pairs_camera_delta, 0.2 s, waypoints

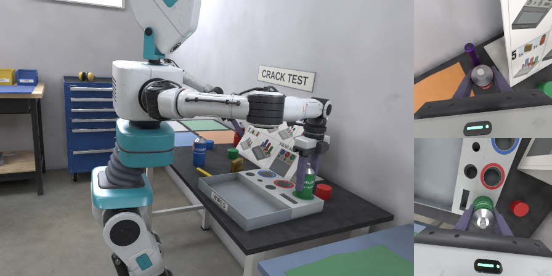R 326 155 1029, -7 96 28, 79 -11 60, 51. L 187 -17 1636, 55 79 26, 4 28 -96, 51. Base. Camera 489, 8 -96 -28

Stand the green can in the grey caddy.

R: position x=-1 y=+5 z=+1 rotation rx=+0.2 ry=-0.2 rz=+0.4 grip=-7 | L: position x=-1 y=+0 z=+0 rotation rx=+0.1 ry=+0.5 rz=-0.1 grip=-6 | base forward=-1 left=+0 turn_left=+0.0
